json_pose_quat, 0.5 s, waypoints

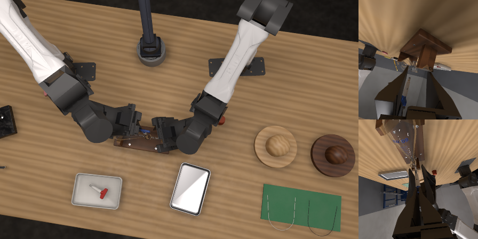R 301 -32 148, 14 72 -68, -98 19 0, 5. L 312 21 68, 8 -83 -55, 98 17 -11, 46. Camera 440 78 914, -21 1 -98, 4 100 0
{"right": {"position": [0.301, -0.032, 0.148], "rotation": [0.309, -0.584, 0.706, 0.255], "gripper": 0.005}, "left": {"position": [0.312, 0.021, 0.068], "rotation": [0.329, 0.548, 0.689, -0.340], "gripper": 0.046}}

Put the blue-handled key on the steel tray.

{"right": {"position": [0.323, -0.021, 0.149], "rotation": [0.285, -0.673, 0.660, 0.172], "gripper": 0.000}, "left": {"position": [0.320, 0.086, 0.107], "rotation": [0.321, 0.354, 0.849, -0.226]}}
